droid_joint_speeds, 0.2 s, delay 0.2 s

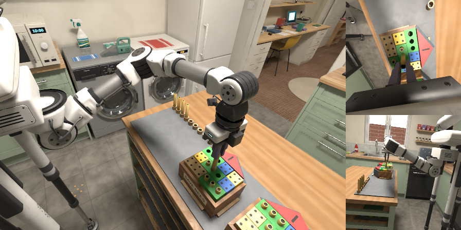R joints -8 113 82 91 67 97 5, 628 -340 190, 0 0 -100, 100 -1 0, 14. Torso joints 607. Base. Camera 316 -536 606, 45 63 -63, 83 -55 4

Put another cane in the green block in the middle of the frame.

[-0.02, -0.15, 0.16, 0.15, 0.16, -0.18, -0.06, 0.93, 0.000, 0.000, 0.000, 0.00]
